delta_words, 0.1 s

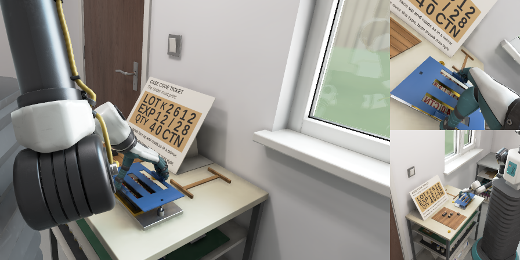R -113 399 667, 0 100 0, 74 0 67, 96, tips 15 -20 119, 21 114 119, 4 114 121, -13 114 118, -28 106 101. Base. Camera 458, 4 33 94, 99 -11 0

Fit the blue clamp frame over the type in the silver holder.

R near 1 tipleft 1t497520505i499485505m501492502r500494502 B500500500
